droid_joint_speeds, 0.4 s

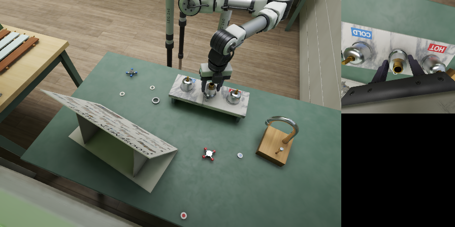R joints -93 95 83 124 82 92 124, 582 199 108, 1 0 -100, -40 91 -1, 53. Torso joints 591. Base. Camera 1125 220 719, -51 -19 -84, -34 94 0

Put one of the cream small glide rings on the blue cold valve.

[0.01, 0.10, -0.17, -0.05, -0.17, 0.09, 0.00, 0.52, 0.000, 0.000, 0.000, 0.000]
